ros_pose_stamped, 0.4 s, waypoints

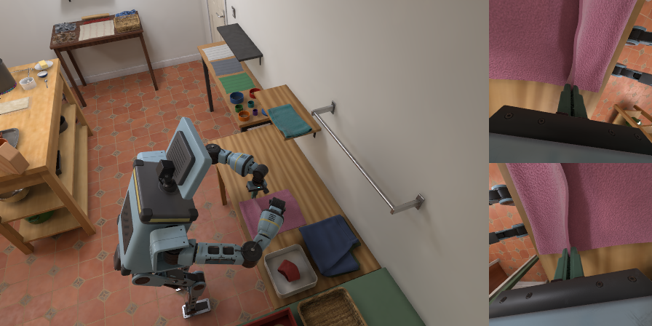R 556 -135 822, -21 2 -98, 98 0 -21, 3. L 557 104 822, -23 0 -97, -97 0 23, 2. Base. Camera 190 -980 2349, 20 65 -73, 94 -33 -4
right_pose: {position: {x: 0.5559, y: -0.1351, z: 0.8223}, orientation: {x: -0.704, y: -0.702, z: 0.071, w: 0.082}}
right_gripper: {position: 0.0027}
left_pose: {position: {x: 0.5570, y: 0.1037, z: 0.8217}, orientation: {x: 0.704, y: -0.701, z: -0.082, w: 0.080}}
left_gripper: {position: 0.0025}
base: {forward: 0.0000, left: 0.0000, turn_left: 0.000}

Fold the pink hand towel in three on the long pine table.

right_pose: {position: {x: 0.5830, y: -0.1356, z: 0.8029}, orientation: {x: -0.703, y: -0.700, z: 0.084, w: 0.095}}
right_gripper: {position: 0.0014}
left_pose: {position: {x: 0.5842, y: 0.1038, z: 0.8035}, orientation: {x: 0.702, y: -0.700, z: -0.095, w: 0.092}}
left_gripper: {position: 0.0000}
